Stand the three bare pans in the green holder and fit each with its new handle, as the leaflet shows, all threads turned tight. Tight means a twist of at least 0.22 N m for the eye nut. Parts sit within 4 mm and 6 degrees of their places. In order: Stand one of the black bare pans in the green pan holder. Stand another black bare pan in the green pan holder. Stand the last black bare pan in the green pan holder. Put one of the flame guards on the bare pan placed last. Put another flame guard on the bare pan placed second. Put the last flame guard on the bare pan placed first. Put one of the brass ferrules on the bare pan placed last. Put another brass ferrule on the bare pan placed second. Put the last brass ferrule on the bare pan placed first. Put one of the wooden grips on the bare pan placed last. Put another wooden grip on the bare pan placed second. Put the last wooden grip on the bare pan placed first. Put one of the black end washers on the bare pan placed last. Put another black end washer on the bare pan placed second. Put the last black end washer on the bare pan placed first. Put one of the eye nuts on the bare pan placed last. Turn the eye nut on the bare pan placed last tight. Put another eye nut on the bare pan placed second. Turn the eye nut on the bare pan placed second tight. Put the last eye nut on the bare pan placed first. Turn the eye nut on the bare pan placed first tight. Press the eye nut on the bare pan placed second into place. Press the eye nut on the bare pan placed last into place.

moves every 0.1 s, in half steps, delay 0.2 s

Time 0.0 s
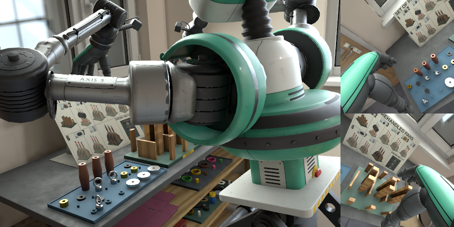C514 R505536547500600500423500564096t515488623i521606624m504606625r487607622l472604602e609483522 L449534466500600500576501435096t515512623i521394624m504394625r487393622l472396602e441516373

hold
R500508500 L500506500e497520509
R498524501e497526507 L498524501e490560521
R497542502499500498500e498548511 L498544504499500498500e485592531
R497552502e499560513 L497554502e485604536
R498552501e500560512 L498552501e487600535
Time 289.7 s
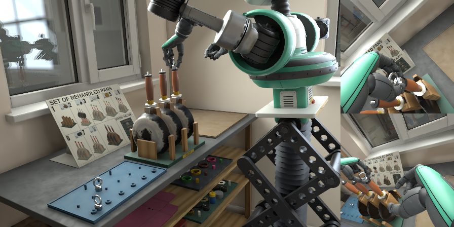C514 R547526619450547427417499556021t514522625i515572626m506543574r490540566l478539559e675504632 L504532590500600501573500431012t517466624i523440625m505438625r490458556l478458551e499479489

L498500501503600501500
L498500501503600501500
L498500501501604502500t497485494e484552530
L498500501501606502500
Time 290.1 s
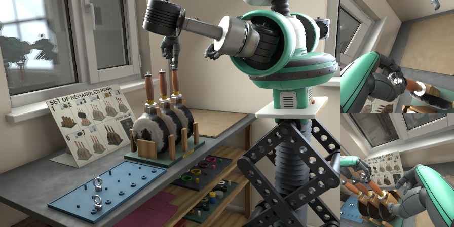C514 R547526619450548427417499556021t514522625i515572626m506543574r490540566l478539559e675505632 L504532590500600501507501400012t517466624i524440624m505438625r490457556l478458551e495489481

L499500503500606500500e495534573
L499500503500606500500
L501500502500608500500
L501500502500608500500t497489497i499504499m501507498e520506608
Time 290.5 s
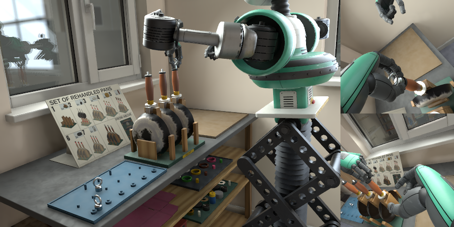C514 R547526619450548427417499556021t514522625i515572626m506543574r490540566l478539559e675504632 L503532590498600502437501422012t517466623i524440624m505438625r490457556l478458551e493499490

L503500501498608501500t499497499i500501500m500502499
L503500501498596501500t500501500i500499500m500499500
L504500499497560499500t500501500i500499500
L502500499497514499500t500501500i500498500m500498500
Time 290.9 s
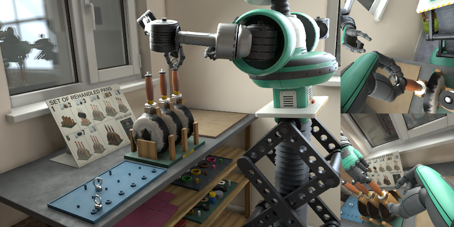C514 R547526619450548427417500556021t514522625i515572626m506543574r490540566l478539559e675504632 L503532590499600503401499488013t516467624i524440625m506438625r490457556l478458551e497501511

L499500498497458499500t500502500i500498500m500498500e485496462
L499500498499416498500t500503500i500497500m500497500
L499500496501398497500i500497500
L501500497501394497500i500499500e475494395
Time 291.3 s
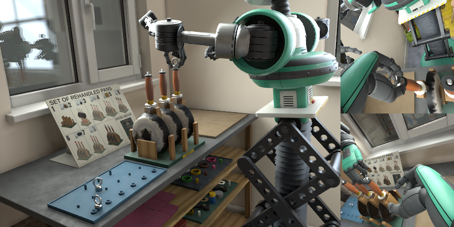C514 R547526619450547427417500556021t514522625i515572626m506543574r490540566l478539559e675504632 L504533591499600502400499501018t517469624i524437625m505435625r490457556l478458551e499501515

L502498499501394497500t499501500i500499500m500499500r500501502l500501501
L503498501501394497500t499502500i500499500r500503503l501502505
L503496501502394496500i500498501m501499500r500502506l500501504e502470422
L500498500502394496500r500501504l501502504
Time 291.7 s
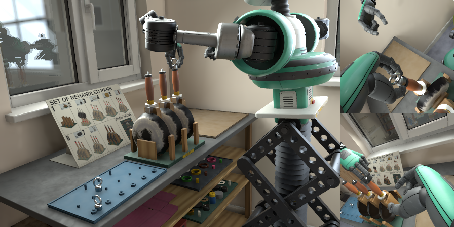C514 R547526619450548427417500556021t514522625i515572626m506543574r490540566l478539559e675504632 L503533590499600501426500433023t517472624i524435625m505433625r490458556l478458551e493500494

L500498500502396496500t499501500i500499500l501502503e516444454
L502500499501398497500r500500502l501501503
L501498502501400497500r500500502
L501498502501400497500r500500502
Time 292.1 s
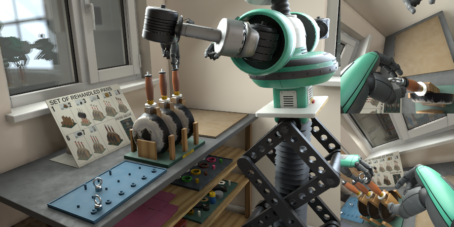C514 R547526619450548427417499556021t514522625i515572626m506543574r490540566l478539559e675504632 L503533590500600501492501400026t516473624i524433626m506432625r490460562l479461556e494491481

L501498502499398498500r500500502l500500502e523442547
L501498502499394498500r500500502
L498498501498394501500r500500502e532446579
L498498501498394501500
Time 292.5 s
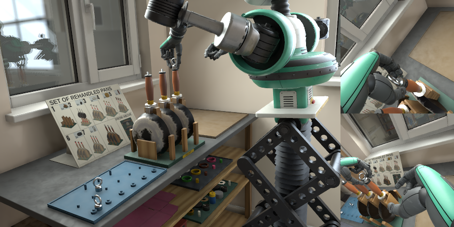C514 R547526619450548427417499556021t514522625i515572626m506543574r490540566l478539559e675504632 L504533590502600502560501420026t515474624i524433625m506432625r490460564l479461558e498480485

L500498500497394499500
L503498501499394498500t500499501i500501501m500502500e539482596
L501500502499394498500t500497501i500504501m500504500
L500498500496398498500t500499500i500501500m500501500
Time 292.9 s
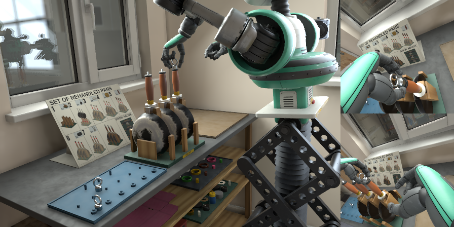C514 R547526619450548427417499556021t514522625i515572626m506543574r490540566l478539559e675504632 L503532590501600503599499483026t515474624i524433625m506432625r490460566l479461560e505472502

L502500499496432498500t500492498i499505498m500505498r500500499l500499499
Lt500498500i500501500m500501500r500499500l500499500
L501500497500494500500r500500501
Lt500499500i500499500m500501500r500500501
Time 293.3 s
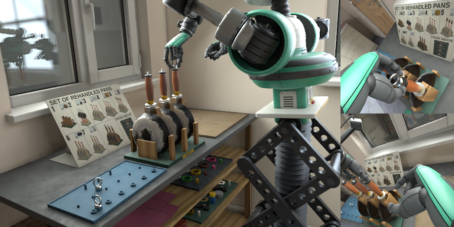C514 R547526619450548427417500556021t514522625i515572626m506543574r490540566l478539559e675504632 L503532590501600503588498547020t515471624i524436625m506435625r490460566l479461559e511472518

Lt501489497i499506498m500506498r500500498l500500498
Lt501482494i499509497m500509496r500500497
Lt501482493i499509497m500510496r500500497l501500497
Lt501485495i499507498m499509497r500500497
